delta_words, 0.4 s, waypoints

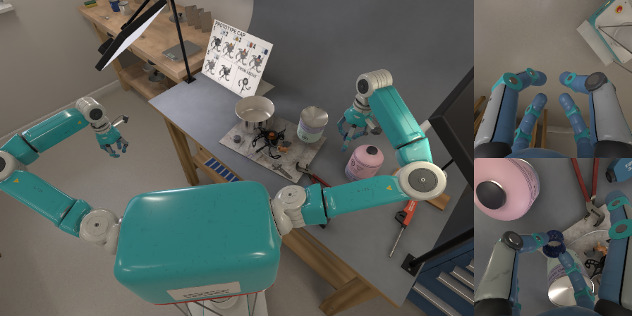R 367 658 598, 0 100 1, -87 -1 49, 21, tips 0 -16 122, 75 0 122, 0 18 122, -80 0 120. L -506 742 625, 0 100 0, 99 0 11, 25, tips 0 19 123, 19 0 123, 0 -19 123, -19 0 123. Base. Camera 1737, -4 79 61, 100 5 0

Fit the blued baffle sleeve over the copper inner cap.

R left 139 down 5 away 77 ccw 9 close 15t500510495i500500500m500485492r500500500 L right 0 open 1t500500500i500500500m500500500r500500500 B500500500
